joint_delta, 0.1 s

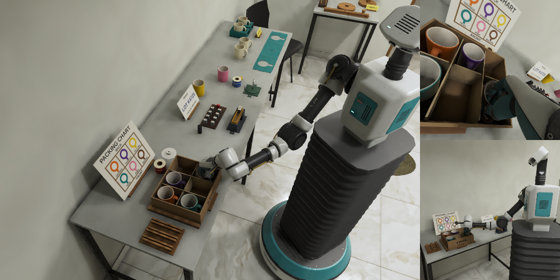R joints 36 -5 53 -38 -80 76, 581 -268 83, -2 4 -100, 35 -94 -5, 1, tips 17 34 126, 22 51 121, 6 49 117, -10 40 66, -21 39 60. Torso joints 444. Base. Camera 987 466 1227, -34 -59 -73, -87 48 1

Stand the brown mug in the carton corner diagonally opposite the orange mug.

R502501491504502501506t500498499i500506501m500506501r500500499l500500500 B500500500
